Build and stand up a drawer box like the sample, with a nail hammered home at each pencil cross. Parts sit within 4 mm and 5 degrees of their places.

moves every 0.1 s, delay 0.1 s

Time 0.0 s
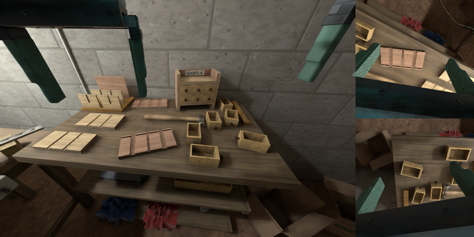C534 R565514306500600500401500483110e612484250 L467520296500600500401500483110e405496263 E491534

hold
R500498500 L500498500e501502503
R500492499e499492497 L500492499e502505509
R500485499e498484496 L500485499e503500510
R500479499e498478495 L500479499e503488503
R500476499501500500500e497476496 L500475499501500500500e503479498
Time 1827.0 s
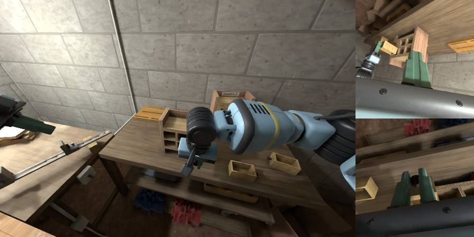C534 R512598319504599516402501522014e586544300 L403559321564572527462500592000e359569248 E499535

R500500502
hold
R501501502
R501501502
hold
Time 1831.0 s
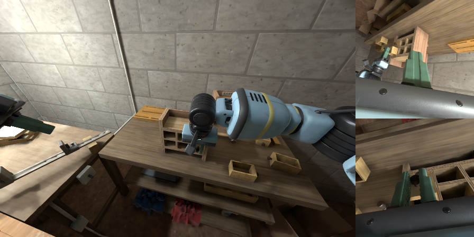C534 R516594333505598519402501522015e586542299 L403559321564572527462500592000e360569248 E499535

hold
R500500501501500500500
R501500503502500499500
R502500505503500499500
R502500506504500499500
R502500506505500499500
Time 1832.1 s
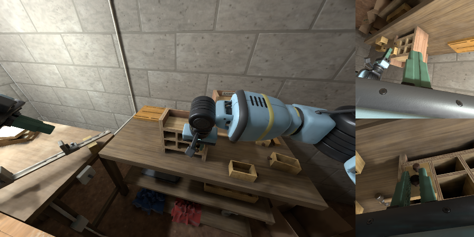C534 R517594338508595531402501522015e587541299 L403559321564572527462500592000e360569248 E499535

R501499506505500499500
R501500506506500499500
R502500506506500499500
R502499505505500499500
R502499506504500499500
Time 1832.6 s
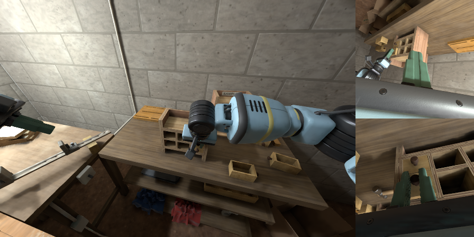C534 R518594341510591540402501522015e587541299 L403559321564572527462500592000e360569248 E499535

R502500506
R500500499500500500500
hold
hold
hold
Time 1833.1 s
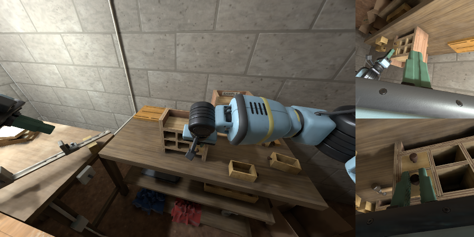C534 R518594342510590542402501522015e587541299 L403559321564572527462500592000e360569248 E499535

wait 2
R500500499501500499500
R499500498
R499499498500500500500
R500499499
hold
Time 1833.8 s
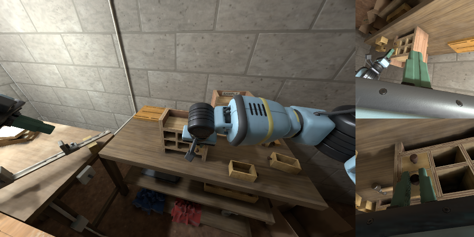C534 R518594341511590542402501522015e587541299 L403559321564572527462500592000e360569248 E499535

hold
R500500501
R501500503501500500500
R501500505
R501500505
R501500504
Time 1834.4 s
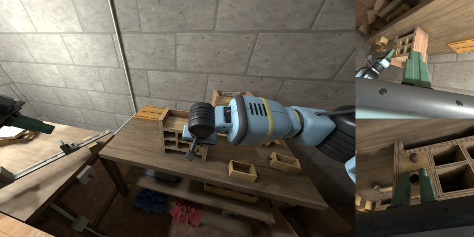C534 R518594343510590543402501522015e587541299 L403559321564572527462500592000e360569248 E499535

hold
hold
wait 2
R501500502
hold
hold
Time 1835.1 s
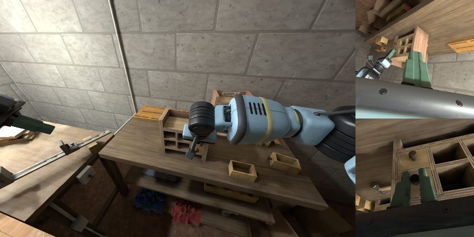C534 R518594344510590543402501522015e587541299 L403559321564572527462500592000e360569248 E499535

hold
R500499501500500500520
hold
hold
hold
R500500500
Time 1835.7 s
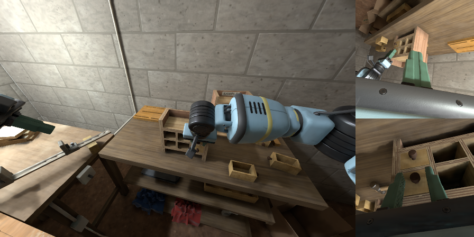C534 R518594344510590543402501522035e587541299 L403559321564572527462500592000e360569248 E499535

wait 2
R499492496
R498482491
R497473487
R497470485500501500500
R503473485500507499500e498482498
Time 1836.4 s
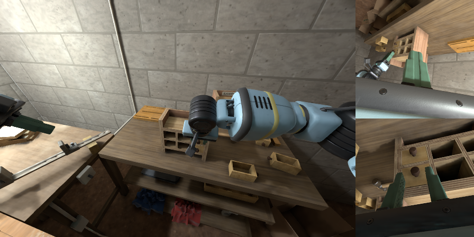C534 R517585340510590543402501522035e587536299 L403559321564572527462500592000e360569248 E499535

R509481485501512498500e498484498
R514491487501516498500e501490498
R517498489501518498500e501496499
R519501491501518498500e501493499
R519502491501518498500e501486496
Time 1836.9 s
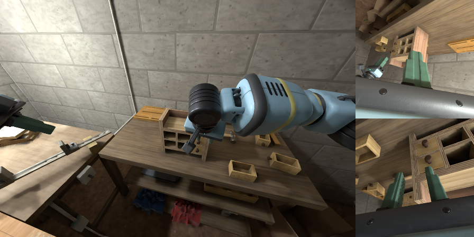C534 R524579333524588540411503546035e587531298 L403559321564572527462500592000e360569248 E499535

R520501492501518497500e501481495
R522502493501518497500e502484495
R527505495501518497500e505483493
R532508496500519497500e508485492
R535508498500519497500e510486491
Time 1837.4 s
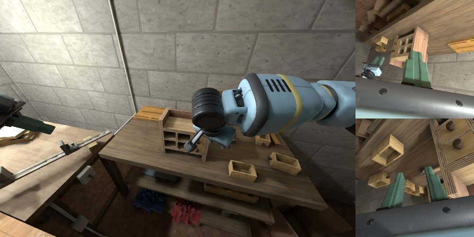C534 R538581329542586530435506576035e589522294 L403559321564572527462500592000e360569248 E499535

R537509500501518497500e513493492
R538509500501517496500e514501494
R537510500501517496500e514504495
R537510500501518496500
R537509500501518496500
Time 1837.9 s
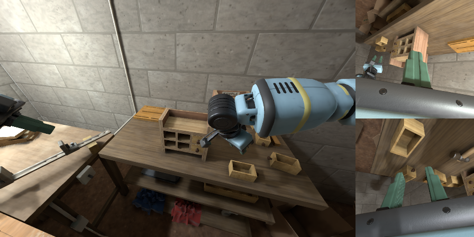C534 R556586329554583517461507592035e596522291 L403559321564572527462500592000e360569248 E499535

R536510500501518497500
R535510502501518497500
R533512507501518497500
R530513513501518498500
R528515519502518498500e498510504
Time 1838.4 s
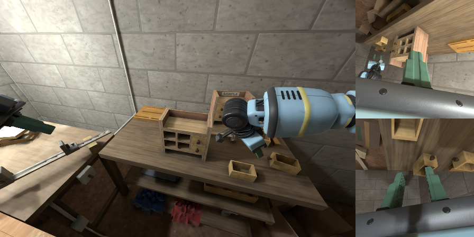C534 R575592332561579498494507600035e602528290 L403559321564572527462500592000e359569248 E499535

R526516522503517498500e494509506
R524516523503518499500
R524516524503518499500
R524516523503517499500
R523516522503516499500
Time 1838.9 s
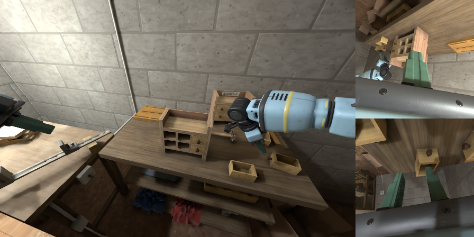C534 R589600343559579480529503596035e598535294 L403559321564572527461500592000e360569248 E499535

R521517517502513499500
R519519510501510500500
R516519503501505500500
R512516498
R507509497
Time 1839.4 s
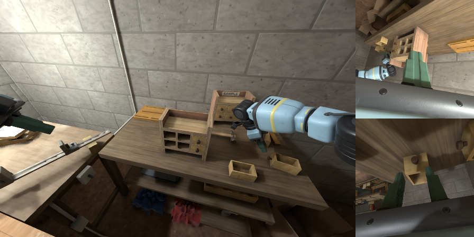C534 R599610349554579471546500589035e595543296 L403559321564572527462500592000e360569248 E499535

hold
hold
hold
R503507497
R507515495
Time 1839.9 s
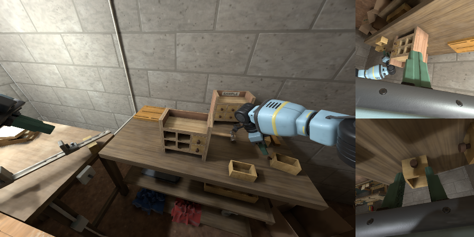C534 R601612348555579472546500589035e596544295 L403559321564572527462500592000e360569248 E499535

R511520493e506506497
R511519494
R510516494
R507512496
R504505498
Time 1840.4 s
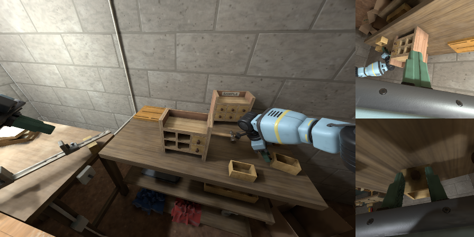C534 R606622345555579472546500589035e599548294 L403559321564572527462500592000e359569248 E499535

R501501500
R500500500
hold
R500500500500500501465
hold
hold
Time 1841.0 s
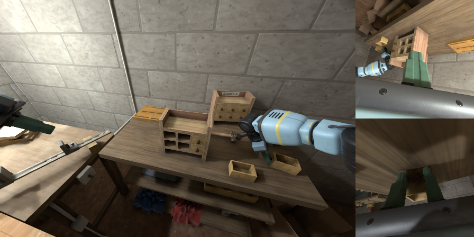C534 R606622345554579472546500589015e600548294 L403559321564572527462500592000e360569248 E499535

hold
hold
hold
R500491500
R500481500
R498468499
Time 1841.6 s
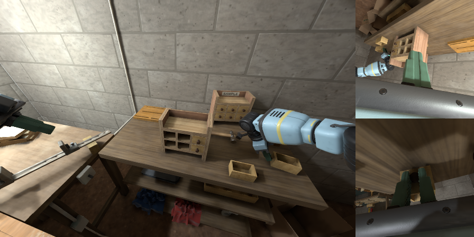C534 R606618345554579472546500589014e601546293 L403559321564572527462500592000e360569248 E499535

R493463496500497499500
R480471491500491499500e508476492
R466486484499485500500e505480494
R460494480499483500500
R459496479500482500500
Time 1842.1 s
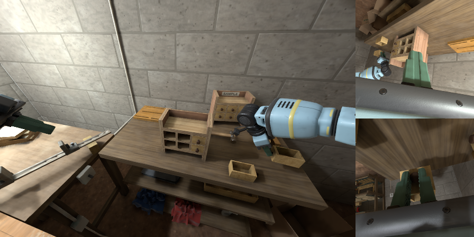C534 R594606339559579483528500596014e604536290 L403559321564572527462500592000e360569248 E499535

R461498479500482500500
R461497479499482500500e495492502
R462497479499482500500e492492504
R461497480499482500500e489492504
R458496481500482501500e485494507
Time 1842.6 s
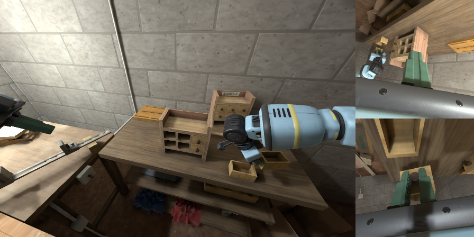C534 R573604328562579504493500600014e602532291 L403559321564572527462500592000e360569248 E499535

R454497482500482501500e477495511
R451498484499483500500e470497514
R449498487499484500500e464497515
R448499487500485500500e463498514
R448497488500485500500e461496512
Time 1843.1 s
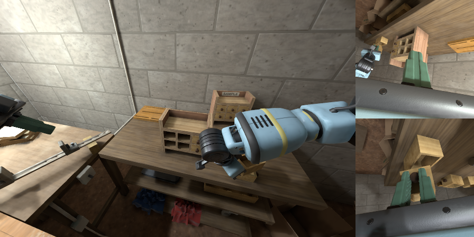C534 R546603319557579523462500593014e585529298 L403559321564572527462500592000e360569248 E499535

R448497488500484500500
R448497488500484500500
R448498488500484500500
R447498488500484500500e457499504
R448498489500483500500e458498501
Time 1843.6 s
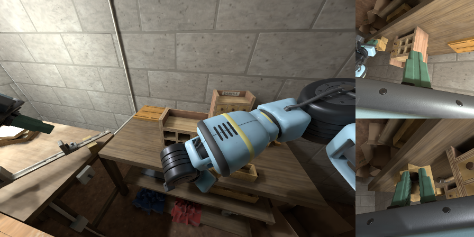C534 R518601312548579539437500577014e562529302 L403558321564572527462500592000e360569248 E499535

R450498490500482500500e460500499
R459502494500482500500e471502499
R469505499500482501500e482499498
R480508504499482501500
R488509507500481500500
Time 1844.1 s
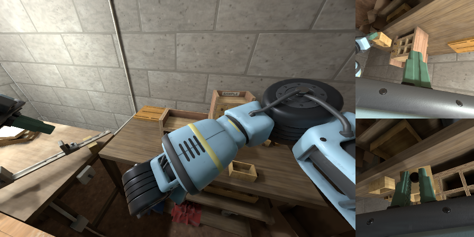C534 R498603310532579552414500552014e548529301 L403559321564572527462500592000e360569248 E499535

R492510508500482500500
R492510509500483500500
R494508511500486500500
R497507513500488500500
R500504515500493500500
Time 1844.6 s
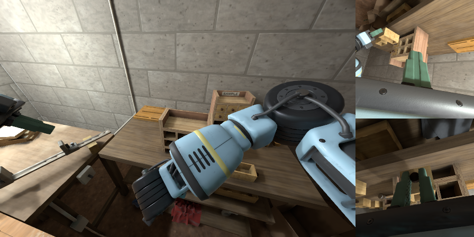C534 R494607316516579559403501525014e552530302 L403559321564572527462500592000e360569248 E499535

R502501515e506497500
R502499510
hold
R500500500
R500500500
R500500500501500500500
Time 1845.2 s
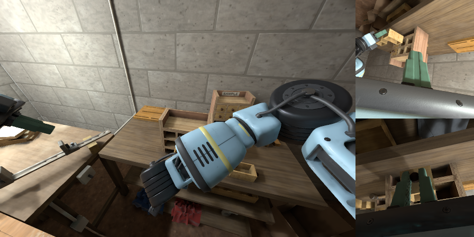C534 R495608320515579560403501523014e554530302 L403559321564572527462500592000e360569248 E499535

R501502502503500500500
R502504504505500499500
R503505506507500499500
R503505508508500499500
R502504507507500499500
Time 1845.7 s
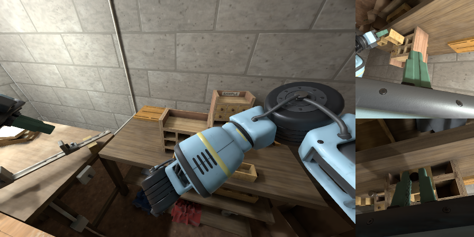C534 R496610322516572567403500523014e552531302 L403559321564572527462500592000e360569248 E499535

R502503506504500499500
R501501503502500499500
hold
R500500500
hold
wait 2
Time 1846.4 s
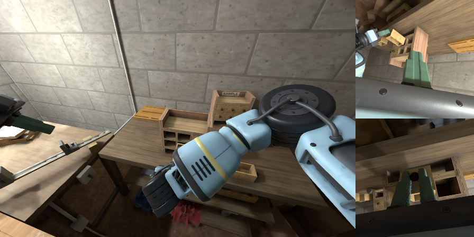C534 R496611324517569570403500523014e551532302 L403559321564572527462500592000e360569248 E499535

R499500501
hold
R500500502
hold
hold
R500500501
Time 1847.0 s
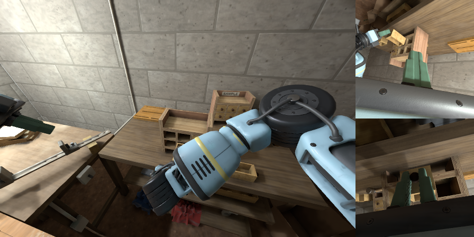C534 R496611325516569570403500523014e551532302 L403559321564572527462500592000e360569248 E499535

R501500502
R501500502
R501500502
R500500502
R500500501500501501500
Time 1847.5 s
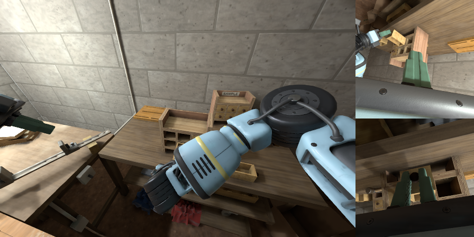C534 R497611326517569570403500523014e552532302 L403559321564572527462500592000e360569248 E499535

R500499501499501501500
R500498501497500501500
R500497501496500501500
R501496501496500501500
R501496501496500501500e505493499
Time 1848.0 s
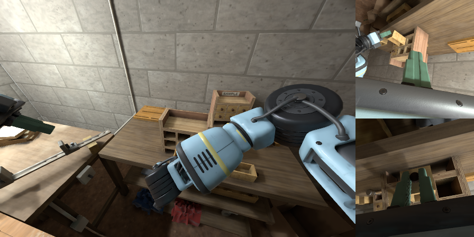C534 R497609326516573566403499524014e554532302 L403559321564572527462500592000e360569248 E499535

R500495501496500501500
R500495502496500501500
R501496502496500501500
R501497503497500501500
R501498504498500500500
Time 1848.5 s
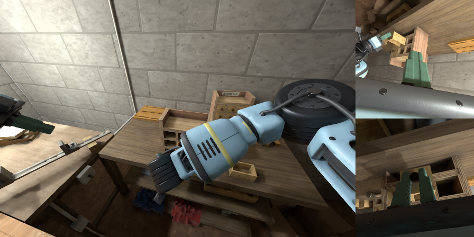C534 R497607327514578561403499524014e557529302 L403559321564572527462500592000e359569248 E499535

R501499504
hold
hold
R500500500500500500508
R500500502
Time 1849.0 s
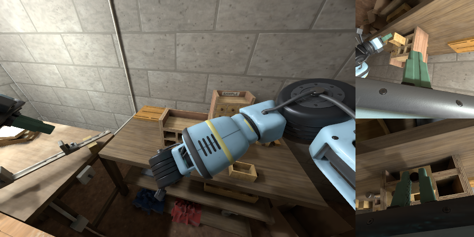C534 R497607328514579560403500524014e558529302 L403559321564572527462500592000e360569248 E499535

R501500504
R501500505
R501500505
R501500505
R502500505
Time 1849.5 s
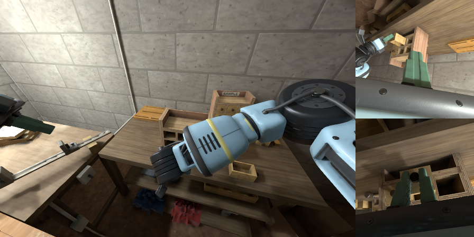C534 R498607331514579560403500524015e559530302 L403559321564572527462500592000e360569248 E499535

R501500506
R501500506
R501500505
R501500505
R501500505
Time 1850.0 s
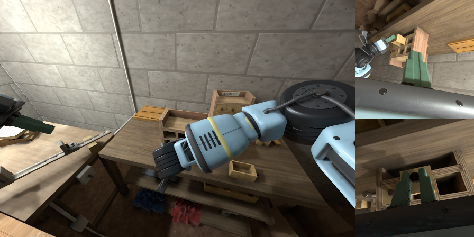C534 R498607334514579560403500524015e560530302 L403559321564572527462500592000e360569248 E499535

R502500505
R502500505
R501500506
R501500506
R501500505
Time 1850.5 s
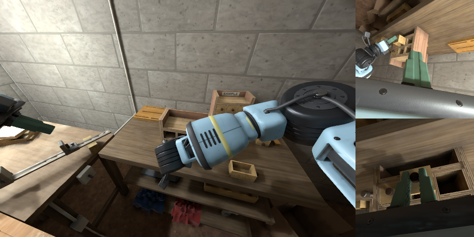C534 R499607337514579560403500524015e561531302 L403559321564572527462500592000e360569248 E499535

R501500505
R501500505
R501500504
hold
hold
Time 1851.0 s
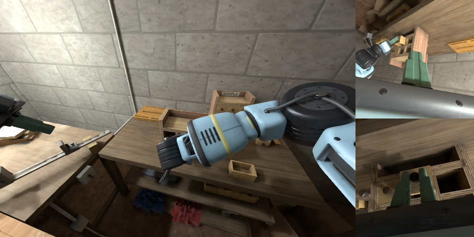C534 R500607339514579560403500524015e561531302 L403559321564572527462500592000e360569248 E499535

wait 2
R501500503e499496500
R501500505
R501500506
R501500505
R502500505
